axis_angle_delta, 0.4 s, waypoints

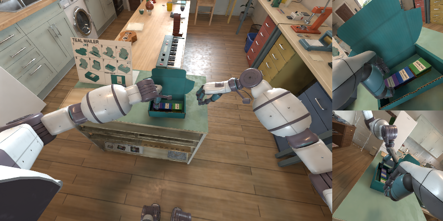R 622 -123 929, 3 26 -97, 11 96 26, 0, tips 21 50 153, 30 65 155, 6 63 154. L 634 133 868, 0 0 -100, -100 -7 0, 52, tips 21 -22 153, 30 -94 155, 6 -94 155. Base. Head 8 55. Camera 140 10 1503, 57 8 -82, 14 -99 0

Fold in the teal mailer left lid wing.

right position: 0.0 0.7 0.0; rotation: -0.97 -0.26 -0.02 0.2; thumb: 0.1 0.2 0.0; index: 0.0 -0.2 -0.1; middle: 0.0 0.0 -0.1
left position: -0.5 2.8 4.4; rotation: -0.26 -0.37 -0.89 16.7; gripper: 3.7; thumb: 0.0 -0.7 0.0; index: 0.0 1.2 0.0; middle: 0.0 0.9 0.0
base: 0.0 0.0 0.0
head: -0.1 -0.1
